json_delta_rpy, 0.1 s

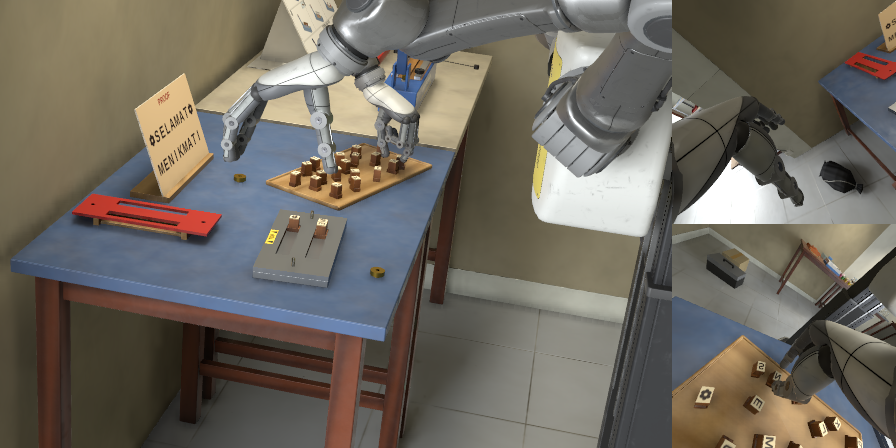R 412 -470 48, -1 0 -100, -96 29 1, 12, tips 15 31 134, 16 71 136, 6 47 80, -11 44 71. L 445 399 333, 0 0 -100, -100 0 0, 104, tips 9 10 133, 25 -112 135, 6 -113 135, -11 -113 131. Base. Camera 152 1683 815, 15 -90 -40, -97 -21 9

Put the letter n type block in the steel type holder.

{"right": {"position": {"x": 0.3, "y": 0.4, "z": -3.0}}}
